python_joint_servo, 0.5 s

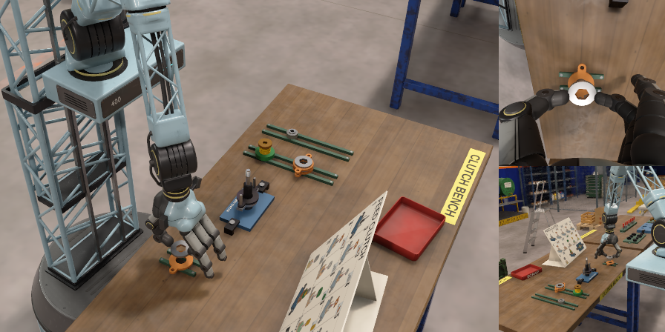R joints 24 36 -4 122 6 22 -40, 542 -250 59, 0 0 -100, 99 13 0, 41, tips 0 -33 158, 30 95 176, 0 31 160, -30 95 176. Torso joints 606. Base. Camera 1298 -1072 1256, -43 63 -65, 82 58 1
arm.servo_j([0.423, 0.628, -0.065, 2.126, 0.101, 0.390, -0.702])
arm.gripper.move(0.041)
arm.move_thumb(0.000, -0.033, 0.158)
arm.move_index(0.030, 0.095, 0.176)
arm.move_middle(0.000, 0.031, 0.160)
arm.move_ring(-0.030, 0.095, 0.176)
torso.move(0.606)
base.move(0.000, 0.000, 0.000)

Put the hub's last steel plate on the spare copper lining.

arm.servo_j([0.416, 0.637, -0.071, 2.139, 0.098, 0.347, -0.696])
arm.gripper.move(0.026)
arm.move_thumb(0.000, -0.024, 0.154)
arm.move_middle(0.000, 0.018, 0.155)
